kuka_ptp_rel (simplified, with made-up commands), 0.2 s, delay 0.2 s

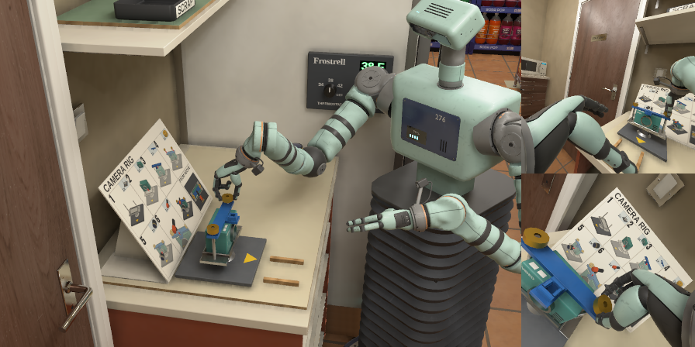R joints 56 9 0 83 36 -145 105, 601 -235 164, 0 -1 -100, 66 -75 0, 12, tips 7 22 104, 18 57 106, 6 36 61. L joints 12 31 -16 135 45 -56 85, 434 88 183, 26 -86 -45, -95 -16 -25, 81, tips 13 10 103, 18 -89 104, 3 -89 105. Torso joints 280. Base. Camera 1340 871 952, -54 -70 -48, -79 61 -1

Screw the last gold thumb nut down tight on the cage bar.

R: GRIP(16.1)
R: SET_thumb({thumb_x -1.8, thumb_y -12.1, thumb_z 1.9})
R: SET_index({index_x -2.1, index_y 11.8, index_z 1.8})
